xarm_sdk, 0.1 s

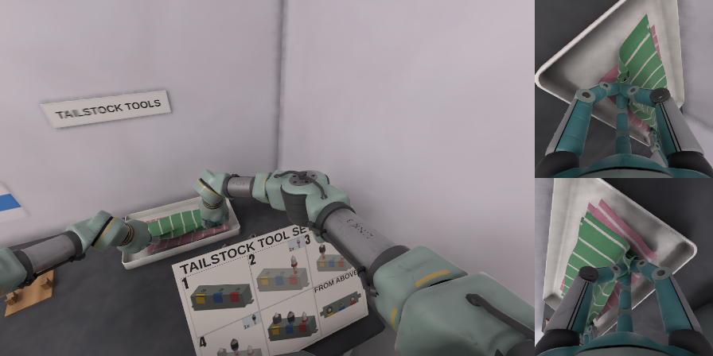R 712 -91 51, 39 0 -92, -92 0 -39, 4, tips 0 -3 143, 9 10 148, -10 9 148. L 711 120 51, 53 -20 -82, 84 1 54, 4, tips 0 4 143, 8 -10 147, -10 -9 148. Base. Camera 109 -33 667, 74 -31 -60, -39 -92 0
right.set_servo_cartesian([711.6, -91.1, 50.8, -157.2, 0.1, -89.8])
right.set_gripper_position(22)
right.move_thumb(0.0, -2.8, 143.1)
right.move_index(9.2, 9.8, 147.9)
right.move_middle(-9.7, 9.1, 148.1)
left.set_servo_cartesian([710.7, 120.4, 50.6, 146.8, 10.1, 84.0])
left.set_gripper_position(26)
left.move_thumb(0.0, 3.9, 143.3)
left.move_index(8.4, -10.3, 147.1)
left.move_middle(-9.5, -9.4, 147.6)
base.move(0.0, 0.0, 0.0)

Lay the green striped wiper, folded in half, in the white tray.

right.set_servo_cartesian([707.9, -90.4, 49.6, -158.3, 0.2, -89.8])
right.set_gripper_position(6)
right.move_thumb(0.0, 5.8, 137.6)
right.move_index(8.3, 5.2, 146.7)
right.move_middle(-8.6, 4.9, 147.0)
left.set_servo_cartesian([707.9, 120.3, 49.5, 147.4, 10.3, 84.0])
left.set_gripper_position(6)
left.move_thumb(0.0, -5.5, 137.3)
left.move_index(8.9, -4.5, 147.0)
left.move_middle(-8.3, -4.7, 147.1)
base.move(0.0, -0.1, 0.0)
